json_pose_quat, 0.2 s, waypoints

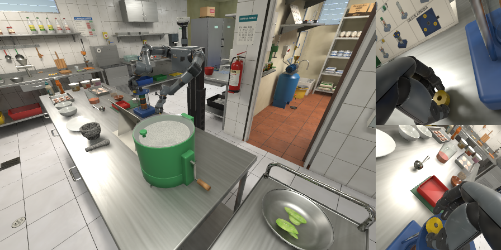R 642 -18 240, -1 0 -100, 18 -98 0, 34, tips 17 23 123, 26 74 124, 6 74 124, -13 40 66. L 525 132 19, 0 0 -100, -91 -42 0, 21, tips 17 -29 123, 25 -68 124, 6 -65 123, -14 -43 57. Base. Camera 1233 1224 656, -60 -61 -51, -70 71 -3
{"right": {"position": [0.642, -0.018, 0.240], "rotation": [0.001, -0.996, -0.090, 0.005], "gripper": 0.034, "thumb": [0.017, 0.023, 0.123], "index": [0.026, 0.074, 0.124], "middle": [0.006, 0.074, 0.124], "ring": [-0.013, 0.040, 0.066]}, "left": {"position": [0.525, 0.132, 0.019], "rotation": [0.001, 0.842, -0.539, 0.000], "gripper": 0.021, "thumb": [0.017, -0.029, 0.123], "index": [0.025, -0.068, 0.124], "middle": [0.006, -0.065, 0.123], "ring": [-0.014, -0.043, 0.057]}, "base": [0.000, 0.000, 0.000]}

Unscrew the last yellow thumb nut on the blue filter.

{"right": {"position": [0.643, -0.018, 0.235], "rotation": [0.002, -0.996, -0.093, 0.003], "gripper": 0.040, "thumb": [0.017, 0.018, 0.123], "index": [0.026, 0.075, 0.124], "middle": [0.006, 0.076, 0.124], "ring": [-0.013, 0.040, 0.067]}, "left": {"position": [0.525, 0.132, 0.016], "rotation": [0.004, 0.846, -0.534, -0.003], "gripper": 0.007, "thumb": [0.019, -0.047, 0.118], "index": [0.024, -0.059, 0.122], "middle": [0.006, -0.057, 0.121], "ring": [-0.013, -0.043, 0.057]}}
